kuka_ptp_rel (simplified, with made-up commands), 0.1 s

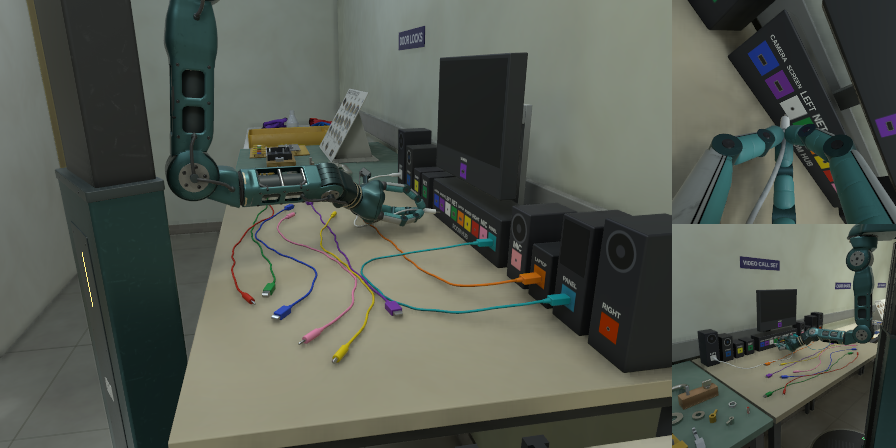R joints 17 -15 102 41 -38 27, 496 -114 896, 84 -48 -25, -32 -82 47, 1, tips 0 -9 153, 8 5 153, -7 4 151. Torso joints 735. Base. Camera -306 -850 1210, 58 75 -30, 79 -62 -3

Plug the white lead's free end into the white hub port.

PTP_REL {A1 0.11, A2 0.24, A3 0.25, A4 -0.31, A5 -0.45, A6 0.39}
GRIP(0.0)
